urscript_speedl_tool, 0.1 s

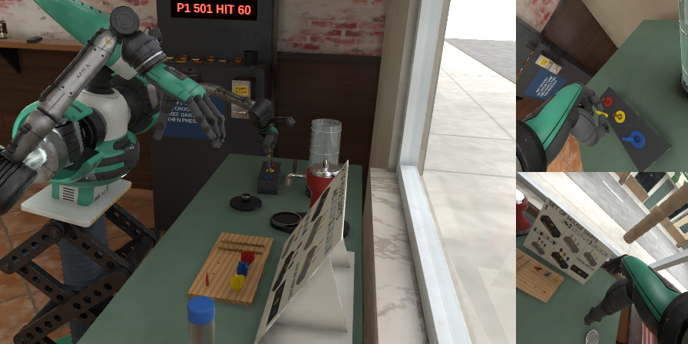R -124 263 858, 0 100 0, 99 0 -16, 96, tips 15 -12 123, 21 106 124, 4 106 125, -13 107 122, -28 104 102. L 51 559 1617, -8 99 7, -34 4 -94, 0, tips 17 -36 106, 19 -54 108, 7 -45 64, -10 -42 57, -22 -41 52. Base. Camera 669, 1 36 93, 100 -2 0

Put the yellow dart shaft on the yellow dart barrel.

speedl(in_tool([0.000, 0.000, 0.000, 0.00, 0.00, 0.00]), a=5) # right
rq_move(0) # right
set_thumb([0.000, 0.000, 0.000]) # right
set_index([0.000, 0.000, 0.000]) # right
set_middle([0.000, 0.000, 0.000]) # right
set_ring([0.000, 0.000, 0.000]) # right
set_little([0.000, 0.000, 0.000]) # right
speedl(in_tool([0.004, -0.006, 0.046, 0.00, 0.00, 0.00]), a=5) # left
rq_move(255) # left
set_thumb([0.000, 0.000, 0.000]) # left
set_index([0.000, 0.000, 0.000]) # left
set_middle([0.000, 0.000, 0.000]) # left
set_ring([0.000, 0.000, 0.000]) # left
set_little([0.000, 0.000, 0.000]) # left
set_base([0.000, 0.000, 0.00])
